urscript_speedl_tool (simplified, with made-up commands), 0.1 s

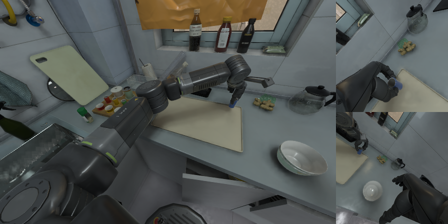R 411 220 99, 0 100 0, 52 0 85, 96, tips 15 -12 123, 21 106 124, 4 106 125, -13 107 122, -28 104 102. L 303 380 444, 0 100 0, -70 0 -71, 24, tips 15 -29 124, 23 -67 125, 6 -68 125, -10 -42 57, -22 -41 51. Base. Head 32 37. Camera 1274, -6 70 71, 100 8 0

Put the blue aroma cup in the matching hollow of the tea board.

right: speedl(in_tool([0.000, 0.000, 0.000, 0.00, 0.00, 0.00]), a=5)
right: rq_move(0)
right: set_thumb([0.000, 0.000, 0.000])
right: set_index([0.000, 0.000, 0.000])
right: set_middle([0.000, 0.000, 0.000])
right: set_ring([0.000, 0.000, 0.000])
right: set_little([0.000, 0.000, 0.000])
left: speedl(in_tool([-0.175, 0.131, -0.035, 0.05, 0.05, -0.35]), a=5)
left: rq_move(231)
left: set_thumb([0.000, 0.000, 0.000])
left: set_index([0.000, 0.000, 0.000])
left: set_middle([0.000, 0.000, 0.000])
left: set_ring([0.000, 0.000, 0.000])
left: set_little([0.000, 0.000, 0.000])
set_base([0.000, 0.000, 0.00])
set_head([0.00, 0.00])
